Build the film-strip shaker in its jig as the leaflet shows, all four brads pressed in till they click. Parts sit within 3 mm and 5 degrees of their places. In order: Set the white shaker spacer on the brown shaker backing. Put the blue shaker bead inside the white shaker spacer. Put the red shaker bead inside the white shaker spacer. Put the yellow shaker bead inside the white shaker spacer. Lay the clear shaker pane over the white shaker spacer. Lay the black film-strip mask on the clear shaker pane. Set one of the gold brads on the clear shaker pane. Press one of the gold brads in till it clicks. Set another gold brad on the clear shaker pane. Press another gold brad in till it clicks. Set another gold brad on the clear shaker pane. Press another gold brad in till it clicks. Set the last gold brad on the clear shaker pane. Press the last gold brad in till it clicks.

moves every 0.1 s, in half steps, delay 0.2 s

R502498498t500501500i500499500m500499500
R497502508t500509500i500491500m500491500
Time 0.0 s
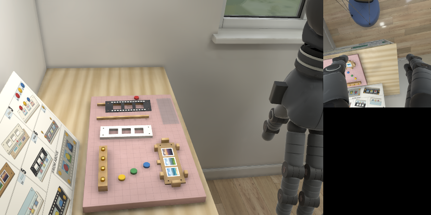C533 R552583342500600500490500401152t500408677i515590678m485590678e574455444

R486508522500498502500t500512500i500488500m500488500
R468516548t500511500i500489500m500489500
R448524575500496500500t500508499i500490499m500490499e489510553
R434530593500494500500t500506500i500489500m500489500
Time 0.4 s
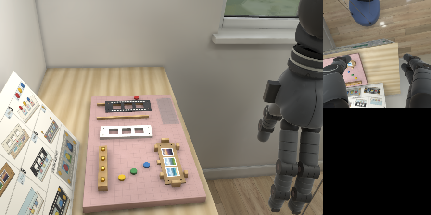C533 R550585345500600500491500400139t500418677i515580679m485580679e574455446

R432532598500494500500t500506500i500489500m500489500
R431532600502494500500t500506500i500489500m500489500
R429534600502494502500t500507500i500489500m500489500e492516562
R430534598502494502500t500508500i500489500m500489500e495516558
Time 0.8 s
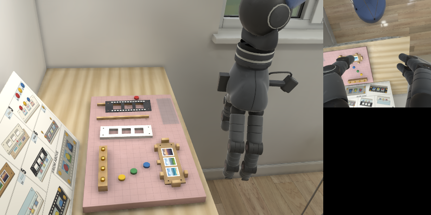C533 R536592366501600499495500400118t500427677i515567678m485567678e571459460

R432532598502494502500t500508500i500489500m500489500e493520556
R429534600502496502500t500509500i500488500m500488500e491524555
R429536600502496502500t500509500i500488500m500488500e490524551
R432538598502494500500t500509500i500488500m500488500e488528547
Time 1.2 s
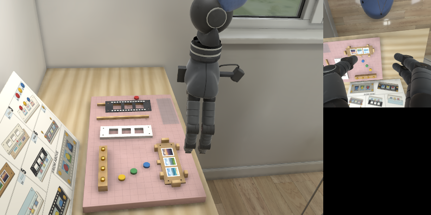C533 R520600387500600500499500400096t500436677i515554678m485554678e569462474

R430536596502494502500t500509500i500488500m500488500e481546558
R432540596502494502500t500509500i500489500m500489500e473562567
R432544596502494502500t500511500i500495500m500495500e468578576
R432550594502494502500t500511500i500496500m500496500e466586572
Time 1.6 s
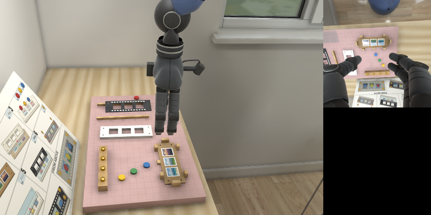C533 R504609409500600500503500400071t500447677i515540678m485540678e566469486

R434554593502496500500t500512500e469586564
R437560589502496502500t500502499i500496499m500496499e473584554
R440568582502494502500t500509498i500491498m500491498e474588548
R452572569t500503499i500498499m500498499
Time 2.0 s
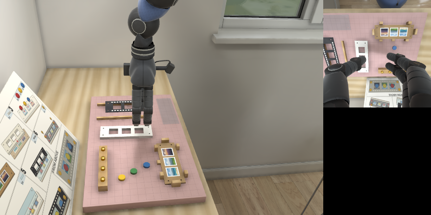C533 R489620430501600499507499400053t500460677i515535678m485535678e560486501

R466570549502498502500t500510498i500495499m500495499e476568521
R479556527t500501501i500504501m500504501e481562519
R492540509i500504501m500504501e483556516
R498520500e491534509
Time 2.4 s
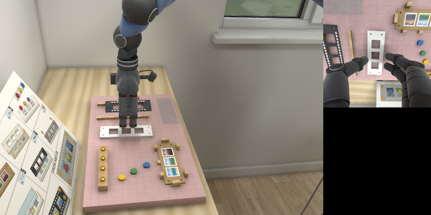C533 R479636444501600500510500401041t500466675i515530677m485530677e556502509

R501504496e494516501
hold
hold
hold
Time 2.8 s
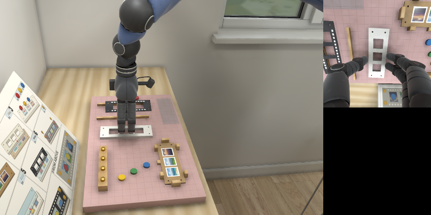C533 R479640445500600500510500401047t500464677i515534678m485534678e554509512

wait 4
R503496496
R505494495
hold
hold
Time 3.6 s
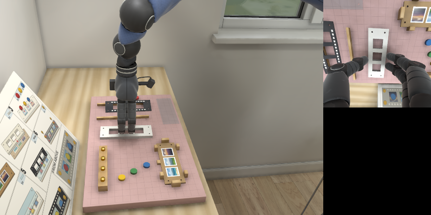C533 R479640445500600500510500401047t500464677i515534678m485534678e554508512

hold
R501504496
R501510496500498500500
R501516496
R503516496500500500500
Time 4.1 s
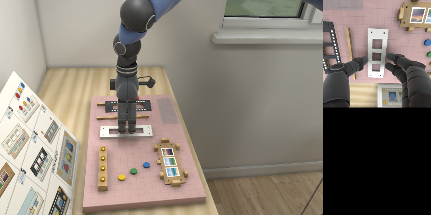C533 R479640444500600500510500401047t500464677i515534678m485534678e554509512

R503512496
R502506498
hold
hold
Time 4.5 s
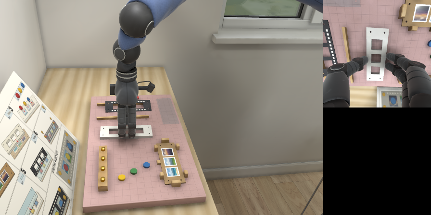C533 R479644444500600500511500401047t500464677i515534678m485534678e553511511

hold
Rt500509500i500492500m500492500
Rt500502500i500499500m500499500
Rt500505499i500496499m500496499
Rt500505500i500495500m500495500
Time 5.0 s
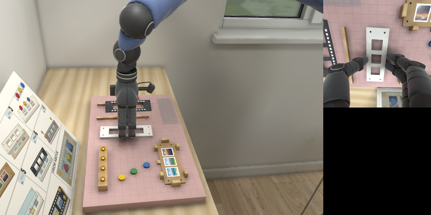C533 R479644444500600500511500401044t500466677i515533678m485533678e553511511

Rt500505500i500495500m500495500
Rt500504500
Rt500502500i500499500m500499500
Rt500505498i500497499m500497499
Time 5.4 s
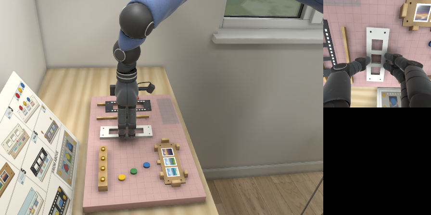C533 R479644444500600500511500401034t500471677i515528678m485528678e553511511

Rt500508497i500495498m500495498
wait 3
R503488496
R503476496
R505464497500496500500
R509462491500490500500
R522464479500472500500e506472489
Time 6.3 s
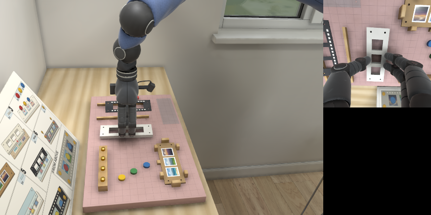C533 R479642444500600500511500401034t500472676i515528678m485528678e553510512

R536470465500454498500e507466483
R547482457502442500500e503470480
R548492453502438500500e501478482
R548496453500438500500e499480480
